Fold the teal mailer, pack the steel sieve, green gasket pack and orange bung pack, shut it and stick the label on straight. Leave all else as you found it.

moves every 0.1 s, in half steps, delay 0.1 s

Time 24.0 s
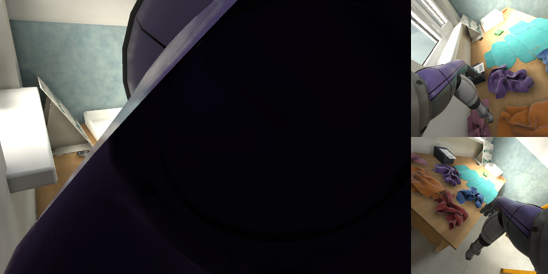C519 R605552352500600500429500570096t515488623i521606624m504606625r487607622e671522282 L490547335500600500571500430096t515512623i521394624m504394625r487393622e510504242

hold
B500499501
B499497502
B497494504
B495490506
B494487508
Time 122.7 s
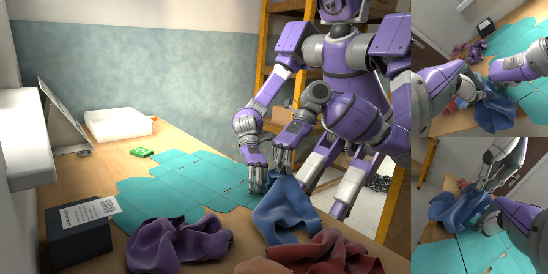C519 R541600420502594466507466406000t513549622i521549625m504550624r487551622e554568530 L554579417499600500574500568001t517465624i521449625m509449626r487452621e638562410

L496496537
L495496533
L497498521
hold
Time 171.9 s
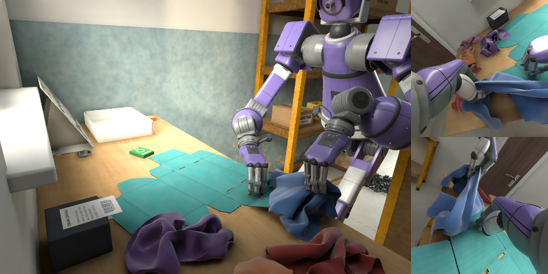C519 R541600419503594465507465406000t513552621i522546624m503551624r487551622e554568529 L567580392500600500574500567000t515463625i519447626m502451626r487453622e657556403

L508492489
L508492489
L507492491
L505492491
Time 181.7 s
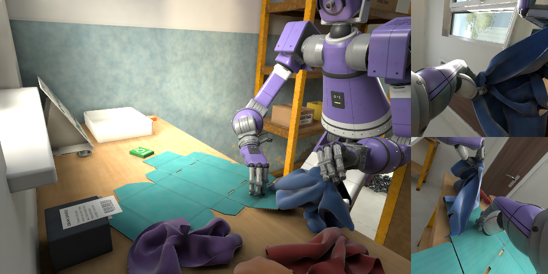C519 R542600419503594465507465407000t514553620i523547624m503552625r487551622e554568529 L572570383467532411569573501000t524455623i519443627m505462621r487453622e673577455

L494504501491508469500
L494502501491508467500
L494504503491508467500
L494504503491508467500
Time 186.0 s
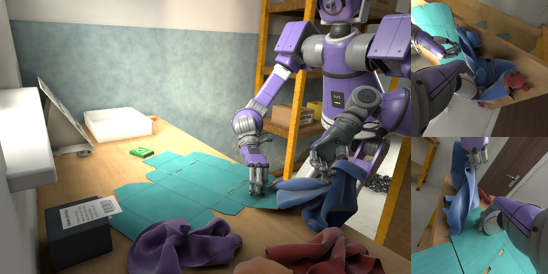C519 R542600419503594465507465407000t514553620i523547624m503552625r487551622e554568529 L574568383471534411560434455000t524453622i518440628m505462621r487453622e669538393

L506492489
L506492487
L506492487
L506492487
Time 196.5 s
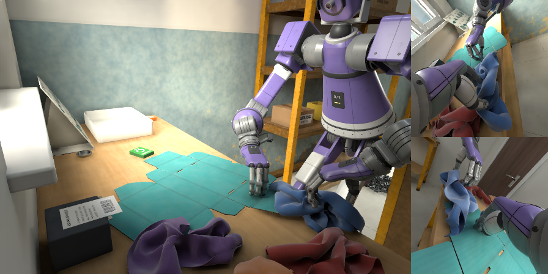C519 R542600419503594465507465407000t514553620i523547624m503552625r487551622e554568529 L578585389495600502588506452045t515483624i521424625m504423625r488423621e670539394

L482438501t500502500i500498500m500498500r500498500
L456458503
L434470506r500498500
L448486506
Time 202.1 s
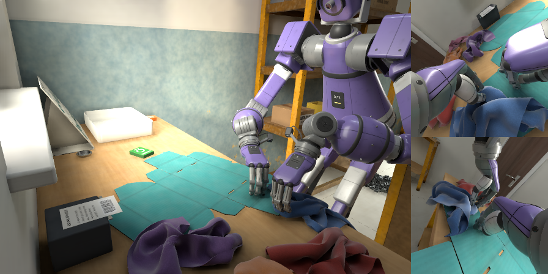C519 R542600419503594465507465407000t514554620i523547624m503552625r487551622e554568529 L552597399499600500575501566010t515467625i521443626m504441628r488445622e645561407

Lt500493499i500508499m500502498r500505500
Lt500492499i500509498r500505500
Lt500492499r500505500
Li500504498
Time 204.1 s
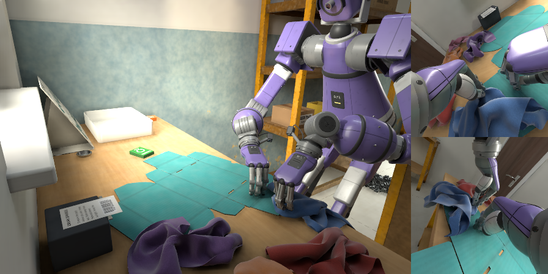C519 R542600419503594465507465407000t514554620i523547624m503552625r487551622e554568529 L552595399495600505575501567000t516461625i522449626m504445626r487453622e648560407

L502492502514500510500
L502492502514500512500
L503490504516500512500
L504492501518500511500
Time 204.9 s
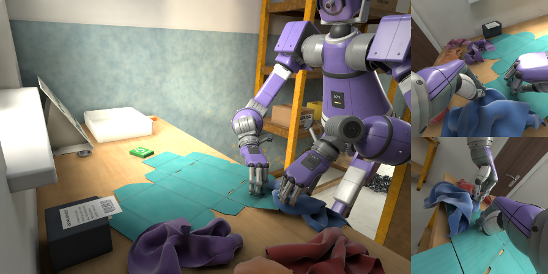C519 R542600419503594465507465407000t514553620i523546624m503551625r487551622e554568530 L554591399476594526574501567000t516460625i522449626m504445626r487453622e659558405

L506492497519500515500
L506494497516500512500
L505494495511500508500
L503492491507500507500
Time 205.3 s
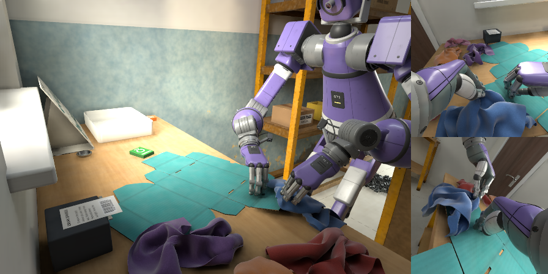C519 R542600419503594465507465407000t514553620i523546624m503551625r487551622e554568529 L555589399467587536574500567000t516461625i522449626m504447624r488453622e664557405

L503492491507500505500
L503492491507500505500
L505494493507500505500
L505494493507500505500
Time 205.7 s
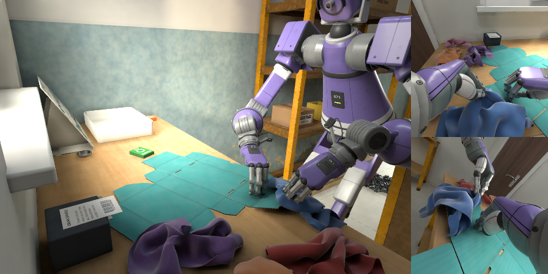C519 R542600419503594465507465407000t514553620i523546624m503551624r487551622e554568529 L556587398464584540574500567000t516461625i522449626m504448624r488453622e667556405

L505494491
L503494491504500501500
L503494491502500502500
L503496491502500502500
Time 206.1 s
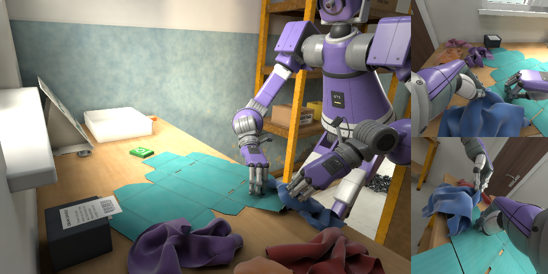C519 R542600419503594465507465407000t514553620i523546624m503551624r487551622e554568529 L558585397462581543575500567000t515461625i522449626m504448624r488453622e669554404

L505496491502500502500
L505496491502500502500
L505496491502500502500
L503494491504500501500
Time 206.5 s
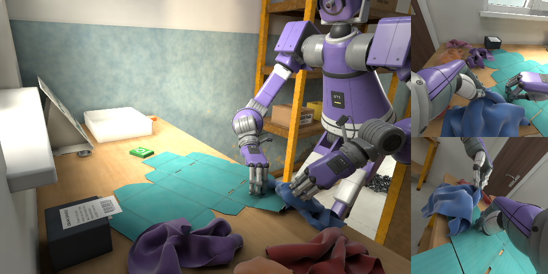C519 R542600419503594465507465407000t514553620i523546624m503551624r487551622e554568529 L559583396460580544575500567000t515461625i522449626m504448624r488453622e670553403

L503494491
L503494491502500502500
L505496491502500502500
L505496491502500502500
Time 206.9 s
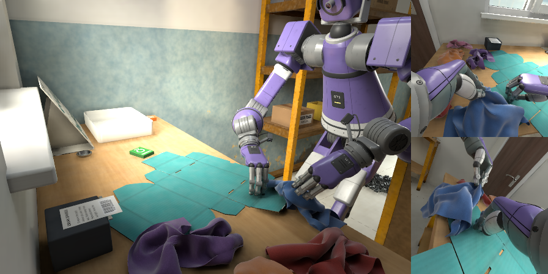C519 R542600419503594465507465407000t514553620i523546624m503551624r487551622e554568529 L560581395459579546575500567000t515461625i522449626m504448624r488453622e672551403

L505496491502500502500
L503494491502500502500
L503494491502500502500
L503494491502500502500
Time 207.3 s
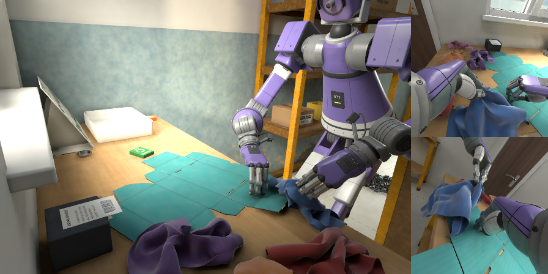C519 R542600419503594465507465407000t514553620i523546624m503551624r487551622e554568529 L562580393458578547575500566000t515461625i522449626m504448624r488453622e674550402

L505494491502500502500
L505496491502500502500
hold
hold
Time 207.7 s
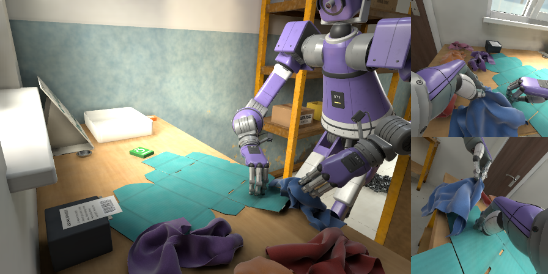C519 R542600419503594465507465407000t514553620i523546624m503551624r487551622e554568529 L563578392457576548575500566000t515461625i522449626m504448624r488453622e675548402

hold
hold
hold
hold
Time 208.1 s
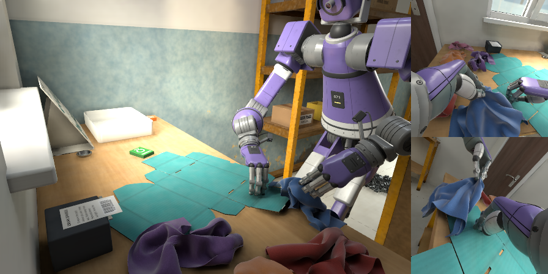C519 R542600419503594465507465407000t514553620i523546624m503551624r487551622e554568529 L563578392457576548575500566000t515461625i522449626m504448624r488453622e675548402

hold
hold
hold
hold
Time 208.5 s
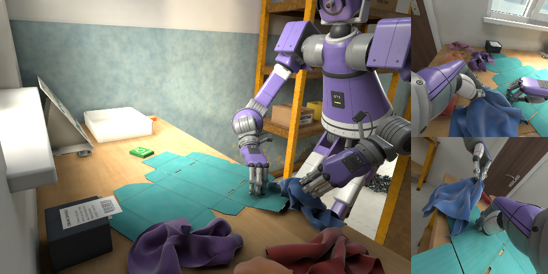C519 R542600419503594465507465407000t514553620i523546624m503551624r487551622e554568529 L563578392457576548575500566000t515461625i522449626m504448624r488453622e675548402

hold
L499498494
L501494492
L503492491
L503492491t504466483
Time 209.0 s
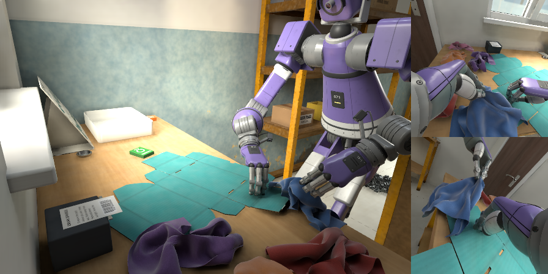C519 R542600419503594465507465407000t514553620i523546624m503551624r487551622e554568529 L564577392457576548575500566000t515461625i522449626m504448624r488453622e676548401

L503494491
L502494490
L502492490
L502490490
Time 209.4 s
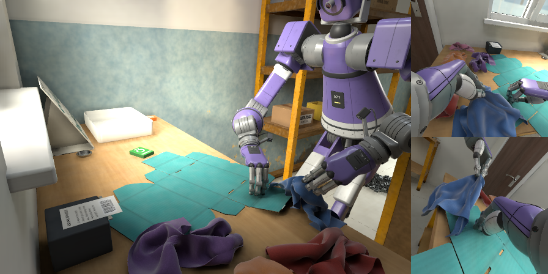C519 R542600419503594465507465407000t514553620i523546624m503551624r487551622e554568529 L565576391457576548575500566000t515461625i522449626m504448624r488453622e676546401

L504490487
L504490487
L504490485m500506497
L504488485
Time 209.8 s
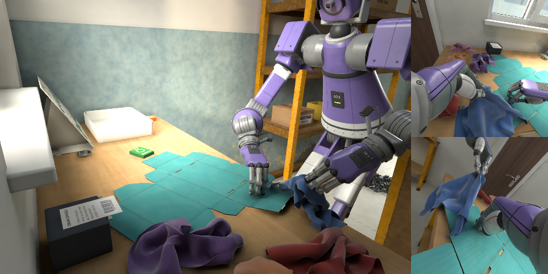C519 R542600419503594465507465407000t514553620i523546624m503551625r487551622e554568529 L566574390457576548575500566000t516461625i522449626m504449624r488453622e677545400

L504488485i496521490
L504488485
L504486483
L503486481t503465483
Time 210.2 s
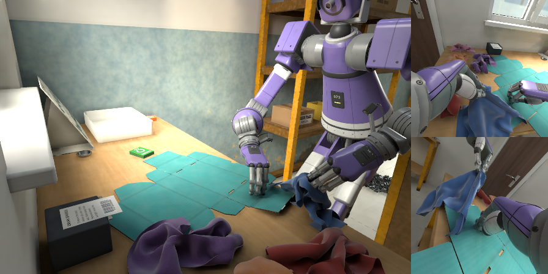C519 R542600419503594465507465407000t514554620i523547624m503552624r487551622e554568529 L567573389457576549575500566000t516461625i523450626m504449624r488453622e678543399

L505486481
Ri496486493 L505484483
L504484483
L504484483
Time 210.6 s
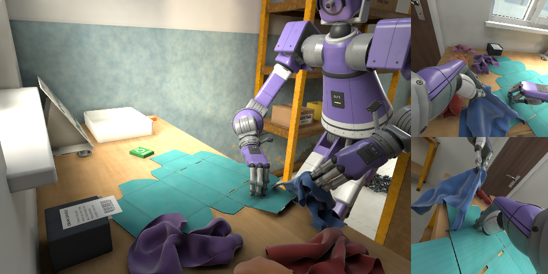C519 R542600419503594465507465407000t514554620i523549625m503552625r487551622e554568529 L568571388457576549575500566000t516461625i523450626m504449624r488453622e679542399

L503484481
L505484481
L505482481
L504482483
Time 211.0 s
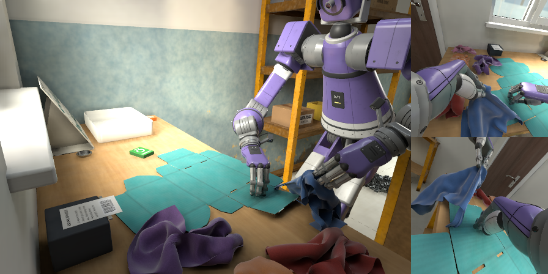C519 R542600418503594465507465407000t514555619i523549625m503553625r487551622e554568529 L569569387458576549575500566000t516461625i523450626m504449624r488453622e680540398

R494550515
hold
hold
hold
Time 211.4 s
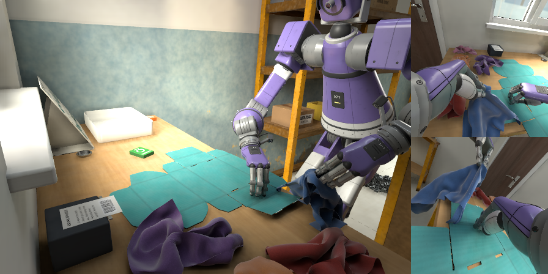C519 R542600418503593464507464407000t514555619i523550625m503553625r487551622e554568529 L569568386458576549575500566000t516461625i523450626m504449624r488453622e680540398

hold
hold
hold
hold
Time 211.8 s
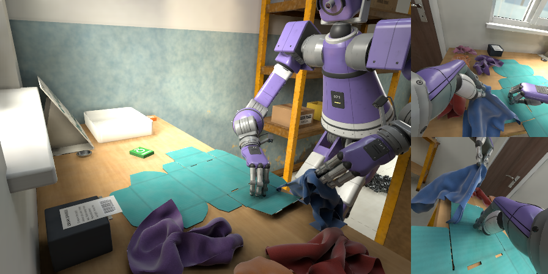C519 R542600418503593464507464407000t514555619i523550625m503553625r487551622e554568529 L569568386458576549575500566000t516461625i523450626m504449624r488453622e680540398

L500504502490510500500
L501516518482522499500
L506522525478528499500
R495548517 L512524528478530501500m501506497
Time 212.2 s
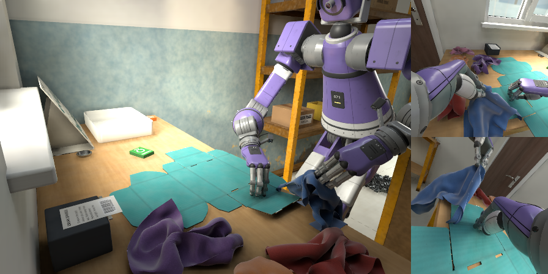C519 R542600418503593465507464407000t514555619i523549625m503553625r487551622e554568529 L570571389463581546581505558000t516461625i523450626m504449624r488453622e681540398

R492538515514500502500 L519524530476530502500
R492528515518498501500 L525520531476528502500
R492516513521496503500 L531518532476528504500
R490508512521498503500 L533518533475528506500
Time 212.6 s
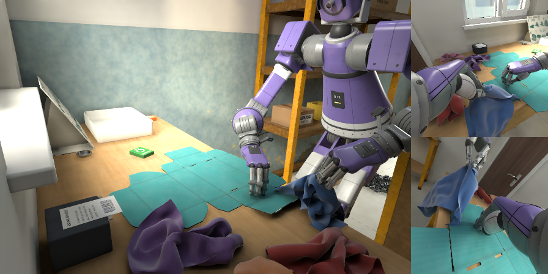C519 R542600419503595470509470405000t514555619i523549625m503553625r487551622e552566528 L575576396470588538591515538000t516460625i523449626m505448624r488453622e686536399

R479506521520504501500 L533516533475526508500
R465506534520512501500 L535516531477526510500
R452506546518518501500 L533516529479526509500
R447506551518520501500 L533516527479526511500
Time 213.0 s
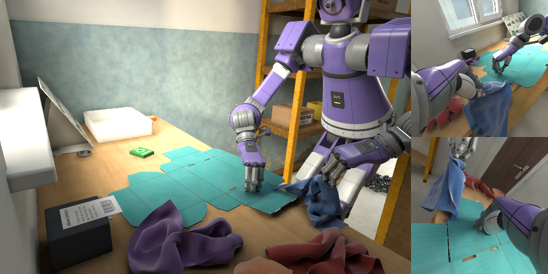C519 R537600424500598482504482402000t514554620i522547624m503552625r487551622e549564529 L582579402471592527595526516000t515460625i523449626m505448624r488453622e693531401

R460506541514514500500t505516491 L530516526482526513500
R474508526510510500500 L530518526482526515500
R484512517508506499500t504515492i497487494 L528516524482528517500
R488518514506504499500 L528516522483528519500
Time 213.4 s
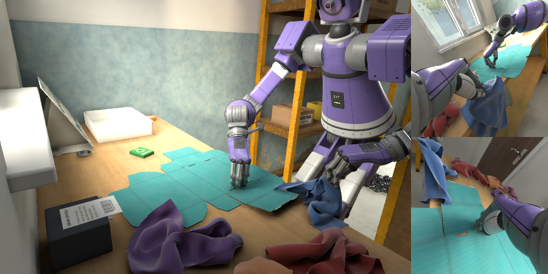C519 R529600432499600490495490401000t514554620i522547624m503551625r487551622e548563531 L589582408466592519593536493000t515460625i523450626m505448624r488453622e699534408

R490526514504504499500m502491496 L525516518483528521500
R494532513504504499500t504514492i497488494 L523516517485526519500
R494534513506502499500t504515492 L514508510492518511500
Rt504517490i496487493
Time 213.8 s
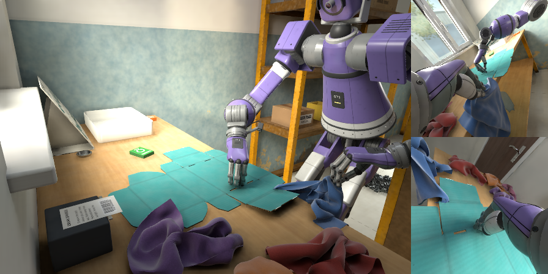C519 R528600432498599490493490401000t515554620i524546624m505551624r487551622e548563532 L593585412456588516584547472000t515459625i523449626m505448624r488453622e702543418

Ri495489494m500491496
hold
hold
Ri498487494
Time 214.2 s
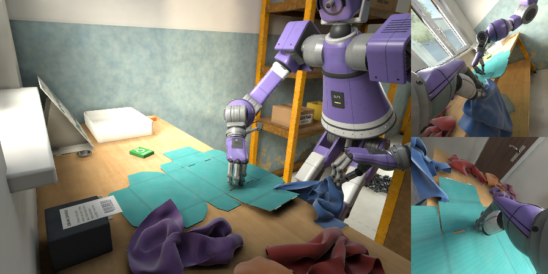C519 R528600432499599490493490401000t514555619i521546624m504551624r487551622e548563532 L594585412455588517583548470000t515459625i523449626m505448624r488453622e702543418

R496536513
R496538513i498487493
hold
R498540510
